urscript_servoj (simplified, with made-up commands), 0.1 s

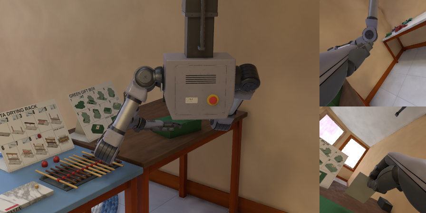R joints 34 -11 74 64 -39 -64, 729 1 1004, 62 56 -55, 44 33 83, 0, tips 15 40 124, 21 51 125, 5 50 125, -12 43 55, -28 40 50. L joints -25 29 142 84 -73 -54, 254 118 919, 2 -50 -87, -14 85 -50, 29, tips 55 -104 74, 30 -143 97, 5 -153 102, -20 -144 97, -44 -122 85. Torso joints 459. Base. Camera -1822 268 1707, 96 -6 -28, -6 -100 0
right: servoj([0.5865, -0.1864, 1.2885, 1.1169, -0.6848, -1.1130])
right: rq_move(255)
right: set_thumb([0.015, 0.040, 0.124])
right: set_index([0.021, 0.051, 0.125])
right: set_middle([0.005, 0.050, 0.125])
right: set_ring([-0.012, 0.043, 0.055])
right: set_little([-0.028, 0.040, 0.050])
left: servoj([-0.4300, 0.5079, 2.4716, 1.4720, -1.2707, -0.9405])
left: rq_move(177)
left: set_thumb([0.055, -0.104, 0.074])
left: set_index([0.030, -0.143, 0.097])
left: set_middle([0.005, -0.153, 0.102])
left: set_ring([-0.020, -0.144, 0.097])
left: set_little([-0.044, -0.122, 0.085])
set_torso([0.459])
set_base([0.000, 0.000, 0.0000])

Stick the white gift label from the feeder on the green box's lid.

right: servoj([0.5898, -0.1862, 1.2846, 1.1185, -0.6838, -1.1147])
right: set_thumb([0.016, 0.050, 0.120])
right: set_index([0.020, 0.044, 0.123])
right: set_middle([0.005, 0.046, 0.122])
right: set_ring([-0.012, 0.042, 0.056])
right: set_little([-0.027, 0.040, 0.051])
left: servoj([-0.4273, 0.5086, 2.4702, 1.4733, -1.2709, -0.9399])
left: rq_move(176)
left: set_thumb([0.055, -0.104, 0.075])
left: set_middle([0.005, -0.153, 0.101])
set_base([-0.011, 0.004, -0.0095])
